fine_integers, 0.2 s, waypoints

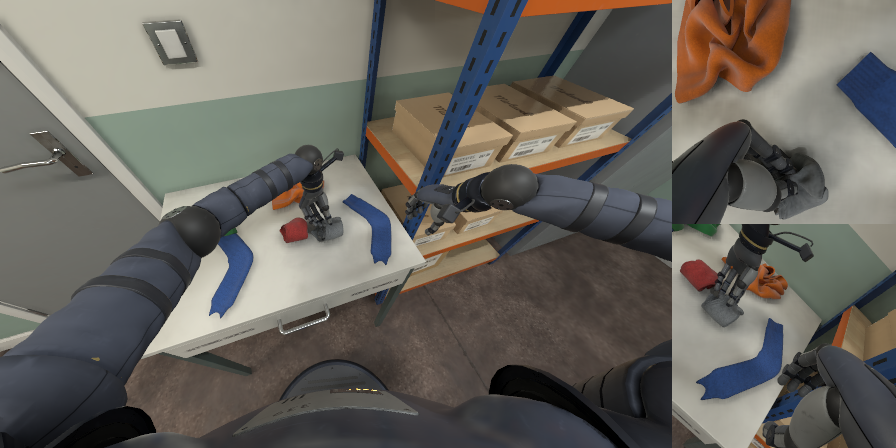R 458 -250 963, 0 0 -100, 91 42 0, 44, tips 15 17 124, 21 76 125, 4 76 125, -13 77 122, -27 79 109. L 580 -19 844, -52 -39 -76, -62 -45 65, 1, tips 14 -36 125, 22 -51 126, 6 -54 126, -13 -47 121, -28 -48 109. Base. Head -5 52. Camera 125 -7 1407, 61 -5 -79, -9 -100 0
45849,-25037,96327,16942,26452,24,4399,1534,1707,12402,2089,7590,12487,414,7622,12537,-1259,7673,12168,-2723,7854,10931,58047,-1940,84399,22151,-11204,-4044,110,1405,-3648,12548,2179,-5121,12596,556,-5396,12565,-1296,-4735,12130,-2797,-4843,10909,0,0,0,-876,9069

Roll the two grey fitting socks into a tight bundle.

45851,-25043,96321,16943,26453,24,4406,1521,1719,12401,2091,7579,12487,430,7673,12456,-1260,7726,12171,-2708,7827,10974,58289,-1739,83612,22043,-10613,-4064,0,1985,-7734,10401,1860,-2939,11528,477,-4357,12047,-1287,-4696,12111,-2789,-4840,10910,-1,0,-4,-860,9070
